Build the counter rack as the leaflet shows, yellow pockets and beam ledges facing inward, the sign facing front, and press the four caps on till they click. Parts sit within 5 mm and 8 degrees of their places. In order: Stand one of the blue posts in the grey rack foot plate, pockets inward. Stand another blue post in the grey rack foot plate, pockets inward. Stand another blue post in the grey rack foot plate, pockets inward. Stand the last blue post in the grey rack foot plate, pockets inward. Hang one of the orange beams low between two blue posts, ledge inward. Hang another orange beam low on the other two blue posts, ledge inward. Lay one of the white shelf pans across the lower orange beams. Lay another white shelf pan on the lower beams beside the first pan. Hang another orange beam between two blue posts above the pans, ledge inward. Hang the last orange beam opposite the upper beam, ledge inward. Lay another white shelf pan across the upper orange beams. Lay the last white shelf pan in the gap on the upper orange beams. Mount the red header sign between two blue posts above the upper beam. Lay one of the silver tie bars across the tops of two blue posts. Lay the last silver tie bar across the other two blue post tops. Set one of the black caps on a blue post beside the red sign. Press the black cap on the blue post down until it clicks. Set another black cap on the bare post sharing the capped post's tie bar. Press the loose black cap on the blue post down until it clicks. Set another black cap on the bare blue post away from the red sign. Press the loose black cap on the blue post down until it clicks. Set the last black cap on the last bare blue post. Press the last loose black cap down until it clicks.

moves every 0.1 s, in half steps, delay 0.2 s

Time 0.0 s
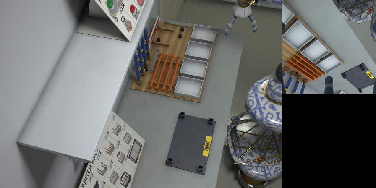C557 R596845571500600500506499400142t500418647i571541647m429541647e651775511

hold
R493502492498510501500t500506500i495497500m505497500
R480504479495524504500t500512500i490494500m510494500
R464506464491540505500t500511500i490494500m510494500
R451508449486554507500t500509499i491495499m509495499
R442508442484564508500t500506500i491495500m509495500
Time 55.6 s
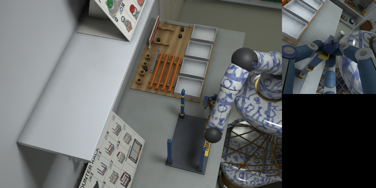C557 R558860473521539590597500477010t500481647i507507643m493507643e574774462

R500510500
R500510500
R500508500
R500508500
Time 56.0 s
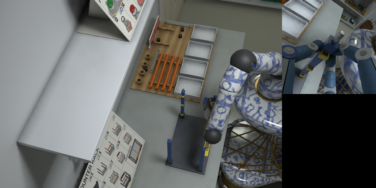C557 R558862473521539590597500477010t500481647i507507643m493507643e572776461

R503508501
R503506501
Rm501483494
R500498500
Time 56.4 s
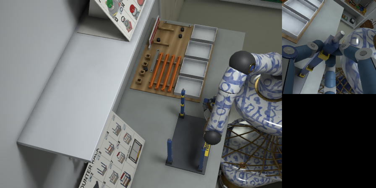C557 R558864473521539590597500477009t500481647i507507643m494507643e572777460

hold
R500500500
hold
hold
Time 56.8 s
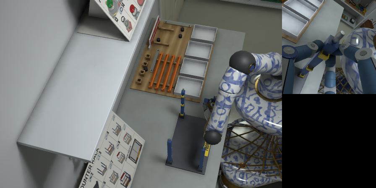C557 R558864473521539590597500477010t500481647i507507643m493507643e572777460

hold
Rt500515493i497494498m502493498
Rt500500501i499500500m501500500
Rt500499500i501500500m499500500
Rt500498500i502500500m498500500
Rt500499499i503500500m498501500
Rt500498499i503501500m497501500
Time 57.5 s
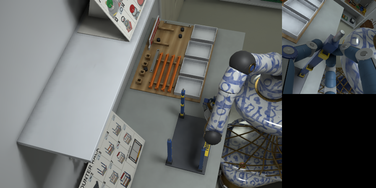C557 R558864473521539590597500477013t500479648i508508644m493508643e572777460

Rt500495499i510504501m491504501
Ri511504502m490504502
Rt500499500m491503503
Ri505501502m494501502
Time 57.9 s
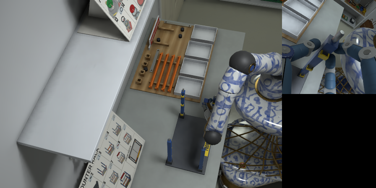C557 R558864473521539590597500477020t500476647i512509644m489509643e572777460

R497494491
R493484473i502500501m498500501
R491462463
R491436463500498500500
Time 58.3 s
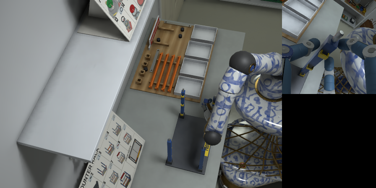C557 R557863471521539590597500477033t500475647i521512646m480512646e572777460

R481420477494486494500t500501500i499500500m501499500
R467418497487466486500t500506498i492496497m508495497
R450426522488448477500t500502500i498499500m502499500
R437438545495438474500t500504499i495497498m505497498
